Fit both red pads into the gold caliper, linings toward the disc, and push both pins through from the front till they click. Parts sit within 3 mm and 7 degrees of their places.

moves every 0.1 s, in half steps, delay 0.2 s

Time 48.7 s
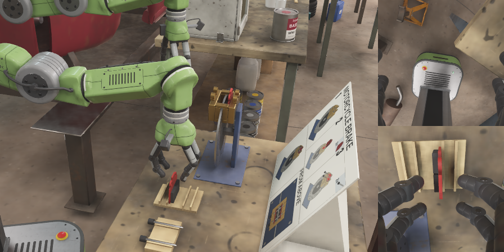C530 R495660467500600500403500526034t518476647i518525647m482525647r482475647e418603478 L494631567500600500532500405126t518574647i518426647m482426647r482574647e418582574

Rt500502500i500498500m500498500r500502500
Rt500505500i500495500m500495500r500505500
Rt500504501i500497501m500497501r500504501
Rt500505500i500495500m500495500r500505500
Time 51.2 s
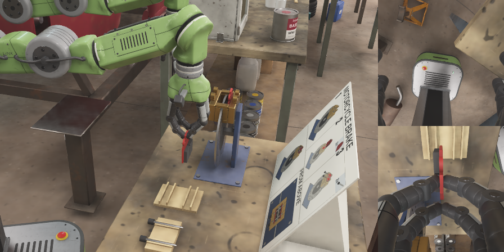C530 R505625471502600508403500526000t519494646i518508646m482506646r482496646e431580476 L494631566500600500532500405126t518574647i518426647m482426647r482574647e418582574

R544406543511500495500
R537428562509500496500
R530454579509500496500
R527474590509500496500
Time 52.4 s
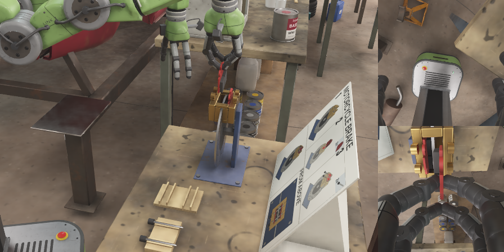C530 R524603506506597522403500526000t519494646i518508646m482506646r482496646e445563487 L494631567500600500532500405126t518574647i518426647m482426647r482574647e417582574

hold
hold
R496498502502500499500
R496500500505500497500
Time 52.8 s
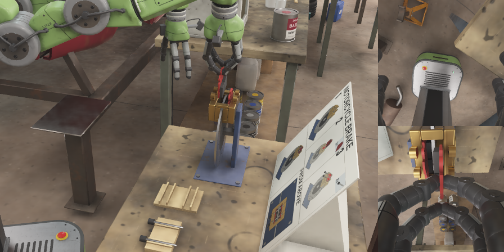C530 R524605505507597522403501526000t519494646i518508646m482506646r482496646e445565487 L494631566500600500532500405126t518574647i518426647m482426647r482574647e417582574

R497504499505500497500
R497508499
R496510500
R496508500
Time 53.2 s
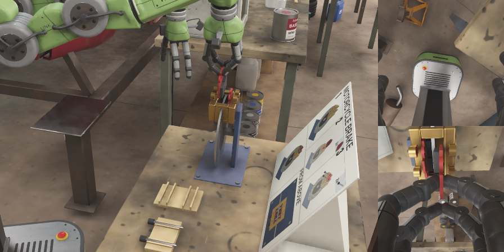C530 R524606506508597525403501526000t519494646i518508646m482506646r482496646e445566486 L494631567500600500532500405126t518574647i518426647m482426647r482574647e417582574

R496506497
R494504496
R489500496
R490498498
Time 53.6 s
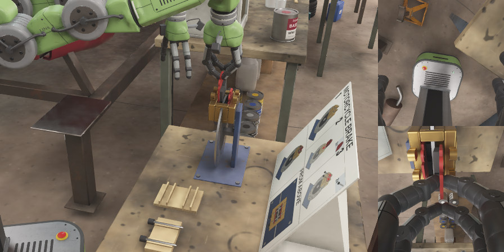C530 R524609505508597525403501526000t519494646i518508646m482506646r482496646e444568486 L494631567500600500532500405126t518574647i518426647m482426647r482574647e417582574

R493502504494500501500
R497504508490500503500
R499506512488500504500
R500506509488500504500
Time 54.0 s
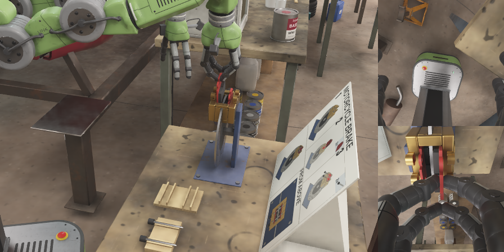C530 R523609505507597522403501526000t519494646i518508646m482506646r482496646e444568487 L494631566500600500532500405126t518574647i518426647m482426647r482574647e417582574

R500504509487500502500
R500506509487500502500
R500504509487500502500
R500506509488500504500
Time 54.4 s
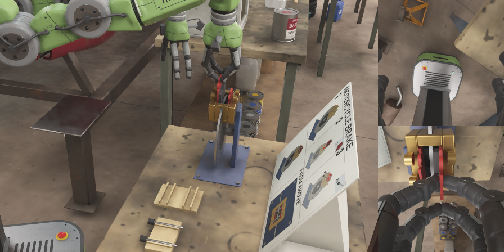C530 R524611506505599515403501526000t519494646i518508646m482506646r482496646e445568489 L494631567500600500532500405126t518574647i518426647m482426647r482574647e417582574

R499506507490500503500
R499508507492500502500
R499508507492500502500
R498508505494500501500
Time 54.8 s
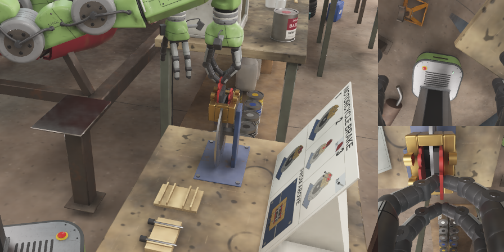C530 R524613508503600507403501525000t519494646i518508646m482506646r482496646e448567493 L494631567500600500532500405126t518574647i518426647m482426647r482574647e417582574

R496508502496500500500
R496508502
R496508502
R496508502497500499500
